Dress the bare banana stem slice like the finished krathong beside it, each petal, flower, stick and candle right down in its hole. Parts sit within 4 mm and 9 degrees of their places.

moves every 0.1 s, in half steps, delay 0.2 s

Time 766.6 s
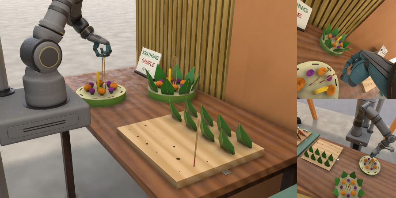C521 R454584594510599501598490482000t515532590i516544592m506537558e440504528

R504504498
R504508498
R502510499
hold
hold
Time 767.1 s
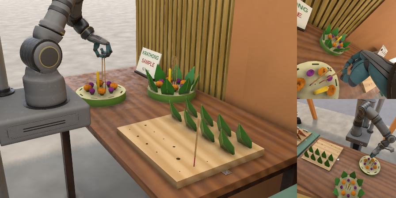C521 R454585594510599501598490482000t515532590i516544592m506537558e440504528

hold
hold
R503508501
R505518502
R508522503
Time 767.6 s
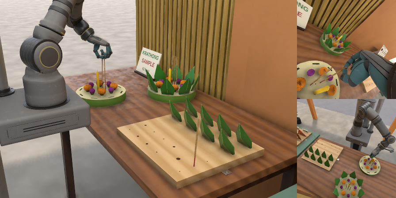C521 R454586594510599501598490482000t515532590i516544592m506537558e441505528

R510520502
hold
hold
R502500499
